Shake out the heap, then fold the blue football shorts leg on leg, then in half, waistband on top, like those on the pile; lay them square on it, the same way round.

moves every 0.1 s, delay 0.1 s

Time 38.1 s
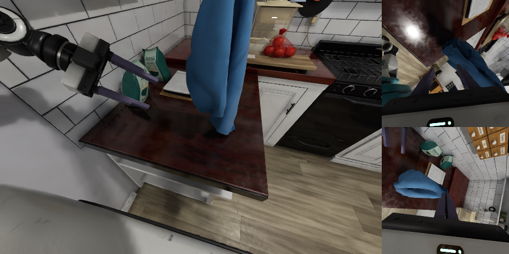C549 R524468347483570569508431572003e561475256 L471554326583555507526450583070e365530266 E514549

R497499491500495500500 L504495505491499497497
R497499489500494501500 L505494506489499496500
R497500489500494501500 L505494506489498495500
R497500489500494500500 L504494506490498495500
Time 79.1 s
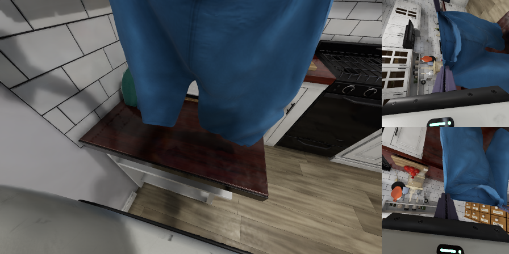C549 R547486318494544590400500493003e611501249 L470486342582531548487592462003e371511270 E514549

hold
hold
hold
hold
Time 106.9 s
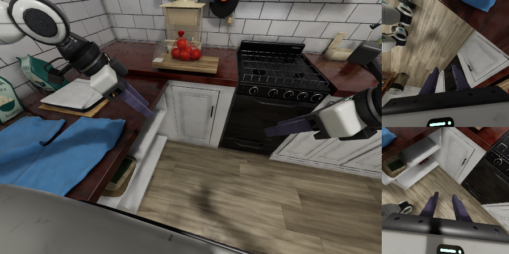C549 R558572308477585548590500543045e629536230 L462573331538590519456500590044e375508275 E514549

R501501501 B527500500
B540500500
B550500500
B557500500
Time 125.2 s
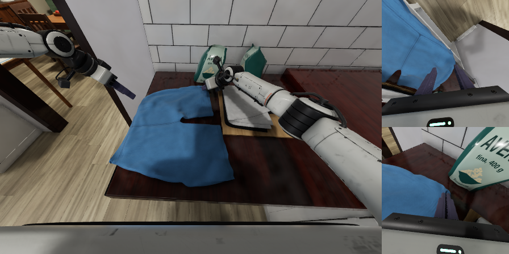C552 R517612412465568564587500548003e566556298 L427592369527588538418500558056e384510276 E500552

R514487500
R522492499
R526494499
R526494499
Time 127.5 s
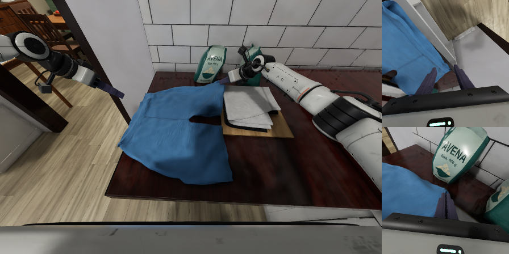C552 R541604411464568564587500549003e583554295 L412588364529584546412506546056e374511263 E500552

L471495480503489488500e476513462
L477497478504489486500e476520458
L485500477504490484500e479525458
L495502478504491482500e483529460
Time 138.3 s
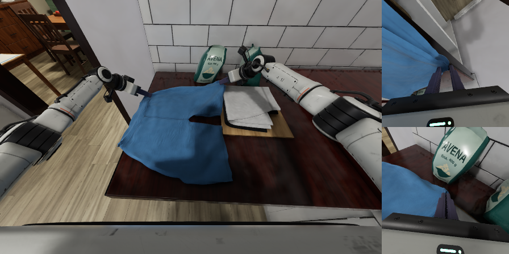C552 R541604411464568564587500548003e583554295 L437616400537574556416500555027e403566288 E500552

L499502500500500501490
L499503500500500500500
hold
hold
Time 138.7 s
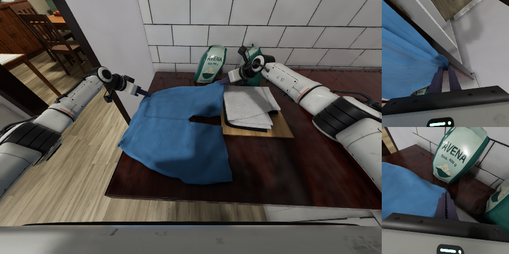C552 R541604411464568564587500548003e583554295 L436616400537574556416500555017e403566288 E500552

L499503499499500500491
hold
L499503500500500501500
hold
L499504499
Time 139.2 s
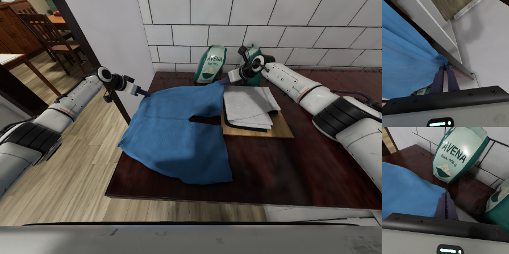C552 R541604411464568564587500548003e583554295 L436616400537574557416500555008e403566288 E500552

hold
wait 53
R499483495499497499500 L500490498498503501500
R498466489498494498500 L500477496497506502500
R499461483497491498500 L499470494497508502495
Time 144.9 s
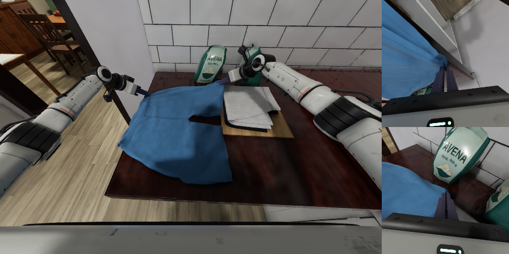C552 R541599409463569562586500551003e586550294 L437612400538575554418500557006e403563289 E500552

R499466478497490498500 L499471491497509502500
R498469475497489498500 L499474488498510502500
R497471472497489498500 L498475485498510502500
R497475469497489498500 L498477483498510501500
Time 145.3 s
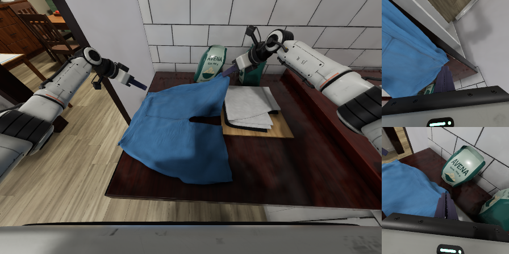C552 R540584399457573553578499563003e593544292 L436600395542578546427499568000e401557290 E500552

R498486479498493499500 L499487488498507501500
R499496492498497500500 L500497496
R500500500499499500500
R500500501
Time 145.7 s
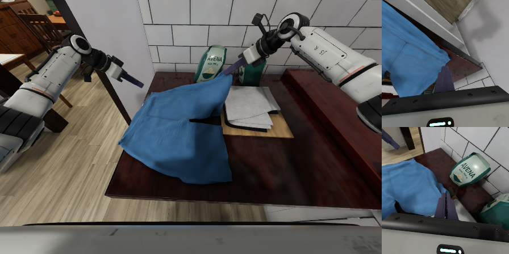C552 R540579392454575547572500569003e596543291 L435596391545580541433500574000e400555290 E500552

hold
hold
hold
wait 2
R499503501 L502504501500495500513
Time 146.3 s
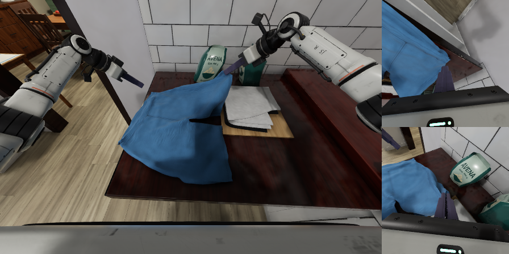C552 R540579392454575548572500569003e596543291 L435596391545580541433500574000e400555290 E500552

R498506501 L503509502501489500526
R497508501 L504510501501487499500
R497508502 L504510501501487499530
R497508502 L504510502501487499500
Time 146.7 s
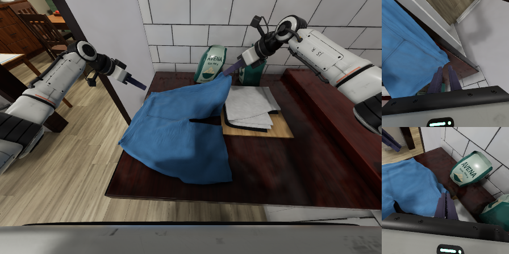C552 R539581393454575548572500569003e595544292 L437599392538579548422500562036e397561287 E500552

R497508502 L504510502501487499513
R497508502 L504509501502487499500
R497508502 L505509501502488499513
R497508502 L504509501501488499500
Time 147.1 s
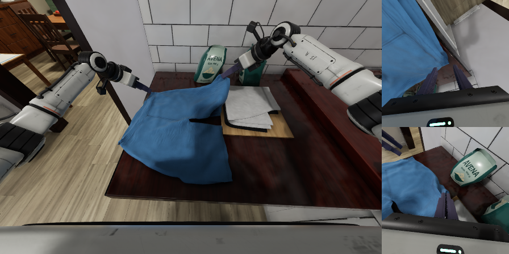C552 R537585394454575548572500569003e594546292 L439603393529577557411500545061e396565284 E500552

R497507501 L504509501501488499500
R498504501 L503506501
R499502500 L501502500500498500500
hold
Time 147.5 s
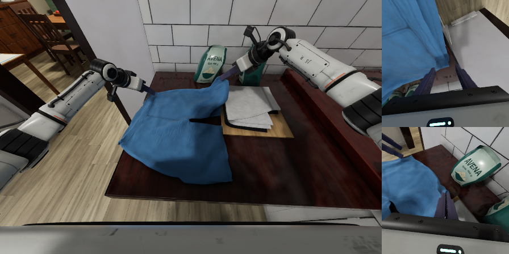C552 R536587395454575548572500569003e593546292 L440606393522576561406500533064e397567283 E500552

hold
hold
L504507506
L508513511500500500497
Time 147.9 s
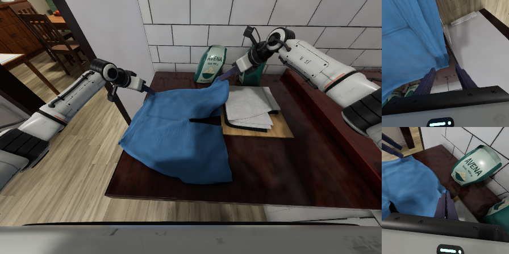C552 R536587395454575548572500569003e593547292 L441607394521576561406500533064e398567284 E500552

L510516512
L509515511
L506512507
L503509504
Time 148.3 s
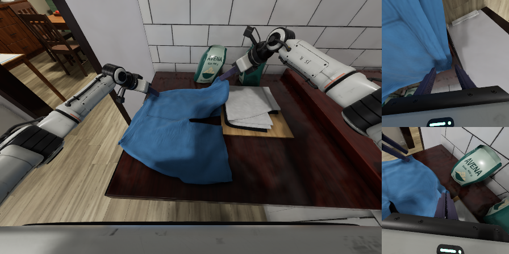C552 R536588394454575548572500569003e593547292 L444614399521577561406500533061e405568287 E500552

L501508502
L501507502
L501505502
hold
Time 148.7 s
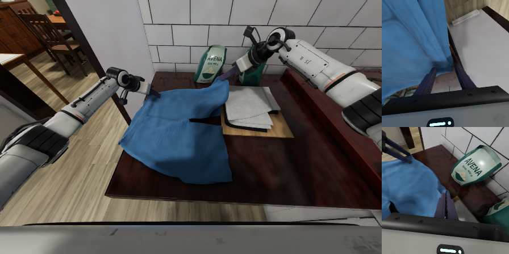C552 R536587395454575548572500569003e593547292 L445616400521576561406500533061e406569288 E500552

hold
L500502500499500500492
hold
hold
hold
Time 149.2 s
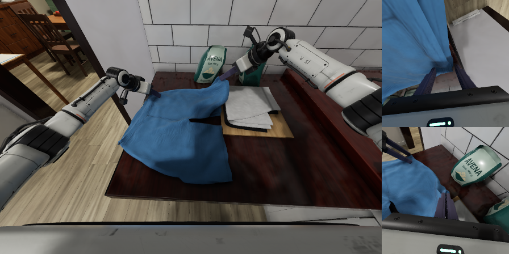C552 R536587395454575548572500569003e593547292 L445616400522577560406501533053e406569288 E500552

L499502500500499501490
hold
hold
hold
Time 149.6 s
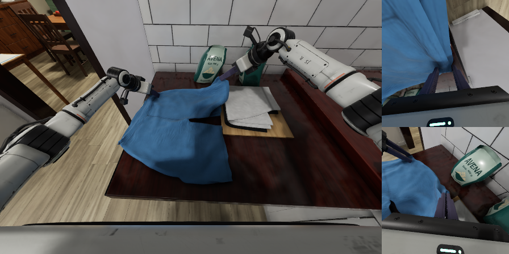C552 R536587395454575548572500569003e593547292 L445616400521577561405500533043e406569288 E500552

L499502500500500500490
L499502500500500500490
hold
hold
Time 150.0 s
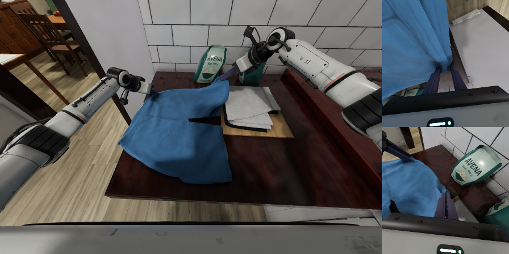C552 R536587395454575548572500569003e593547292 L445616400521576561406500533034e406569288 E500552

L498502500500500501492
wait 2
L498502499499500500500
L499501499499500500490
L499501500499500500490
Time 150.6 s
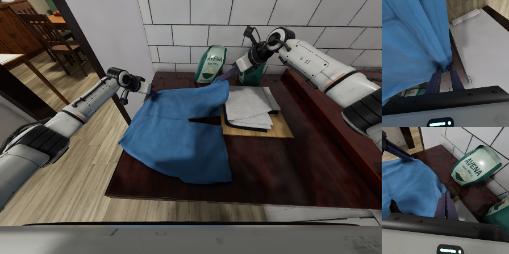C552 R536587395454575548572500569003e593547292 L445616400522576561406500533017e406569288 E500552

hold
hold
hold
L499501500500499501493
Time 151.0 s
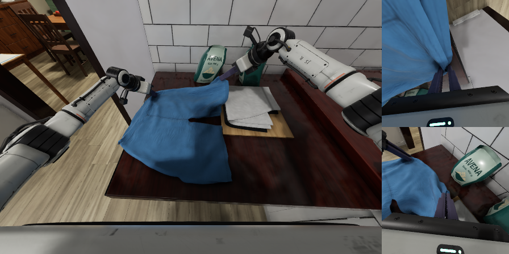C552 R536587395454575548572500569003e593547292 L445616400522577560406501533016e406569288 E500552

hold
L499501500500500500500
hold
L500501500500500500495
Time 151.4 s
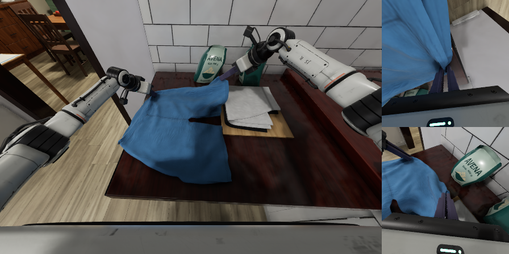C552 R536587395454575548572500569003e593547292 L445616400521577561406500533011e406569288 E500552

L500501500500500500495
hold
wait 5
R500496496499496499500 L500491499499505501500
R499491491498493498500 L499482498498510501500
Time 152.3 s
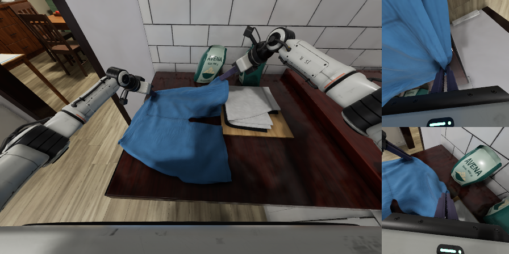C552 R536587394453575546570500571003e593546292 L445615399522577559407500536006e406568288 E500552

R499489487498492498500 L499476497497512501500
R499488485498491498500 L500476494497513501500
R499488483498491498500 L500476491498514501500
R498488480498491498500 L499478489498514502490
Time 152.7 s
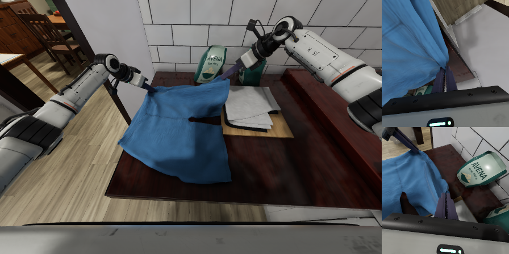C552 R536582387450578538561500579003e594543292 L444605396532580551415500553006e404562290 E500552

R499488478499491498500 L498478487498514502500
R499488477499490498500 L498479484498514502500
R498489475498490498500 L498481482497515502500
R498489473498490498500 L498482480497515502500
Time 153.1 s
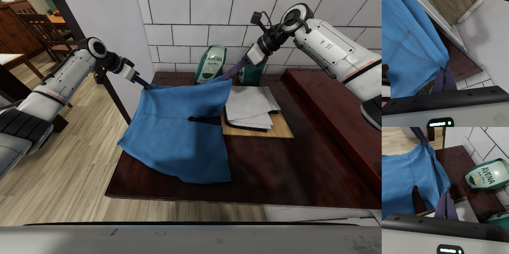C552 R535577377448580529549500587003e598541290 L444596390540582540429500570005e402557291 E500552

R498490472498490498500 L497483478498515502500
R498491471498490498500 L497484477498515502500e491489498
R497492469499490498500 L497486476498515502500
R498493467499490497500 L496487474498516503500
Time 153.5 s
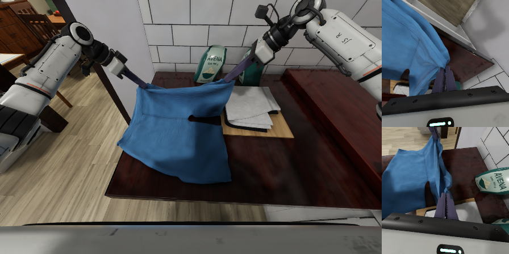C552 R534573364447582520535499594003e603540287 L442589380545585529447500585005e398553290 E500552

R498495466498490497500 L497488473498516503500
R498496466499489498500 L496490472498516503500
R497498464499489498500 L497493471499516502500
R497499463499490497500 L496494471499516502500
